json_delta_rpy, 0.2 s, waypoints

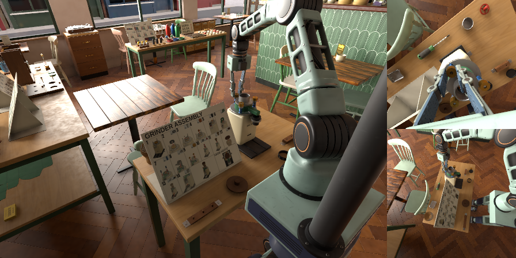R 569 -260 264, 0 -1 -100, -35 -94 1, 24. Base. Camera -136 486 734, 68 -46 -57, -58 -82 -3

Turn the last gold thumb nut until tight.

{"arm": {"position": {"x": -0.9, "y": 1.1, "z": 0.0}, "rotation": {"roll": 0.0, "pitch": 0.0, "yaw": -21.5}, "grip": 0.25}, "base": {"forward": -0.1, "left": 0.1, "turn_left": 0.0}}
